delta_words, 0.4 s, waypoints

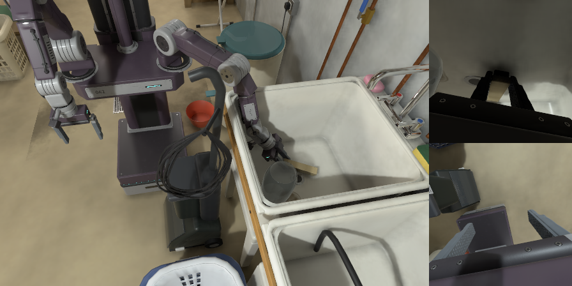R -468 825 622, 0 100 0, -98 0 -18, 110. L 340 1049 663, 64 75 -16, 33 -8 94, 35. Camera 1567, 2 81 59, 100 -2 0

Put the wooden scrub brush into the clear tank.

R right 0 tipaway 0 L left 1 up 4 tipaway 0 close 10
